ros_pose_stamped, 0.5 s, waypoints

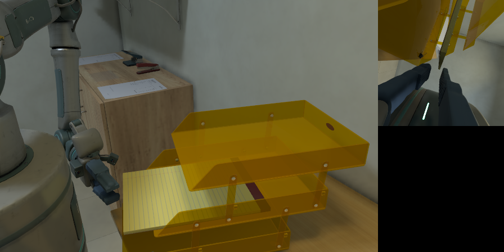R 250 34 111, 18 -98 -9, 2 -9 100, 24. Camera 143 -607 546, 40 82 -42, 89 -46 -4
pose: {position: {x: 0.2504, y: 0.0343, z: 0.1113}, orientation: {x: 0.735, y: 0.068, z: 0.062, w: 0.671}}
gripper: {position: 0.0235}

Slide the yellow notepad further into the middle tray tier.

pose: {position: {x: 0.2478, y: -0.0037, z: 0.1113}, orientation: {x: 0.830, y: 0.093, z: 0.058, w: 0.547}}
